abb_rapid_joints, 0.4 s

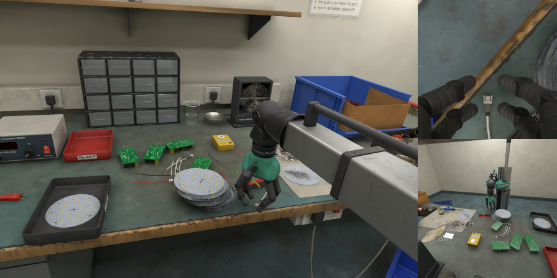R joints -52 129 123 0 -90 -35, 504 574 31, 0 0 -100, 6 100 0, 24, tips 18 -20 147, 18 20 146, -18 20 146, -18 -20 146. Torso joints 707. Camera -85 409 496, 79 43 -43, 50 -86 5
MoveAbsJ [-51.7,128.6,123.3,-0.2,-90.0,-34.9], vmax, fine, tool0;
g_MoveTo 23.6;
Set_thumb [18.3,-20.0,146.8];
Set_index [18.4,19.6,146.3];
Set_middle [-18.4,19.5,146.2];
Set_ring [-18.4,-19.6,146.3];
Set_torso [706.9];

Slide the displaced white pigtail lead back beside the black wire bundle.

g_MoveTo 23.7;
Set_thumb [18.3,-20.2,146.1];
Set_index [18.4,20.0,146.4];
Set_middle [-18.4,19.9,146.3];
Set_ring [-18.4,-20.0,146.4];
Set_torso [690.5];
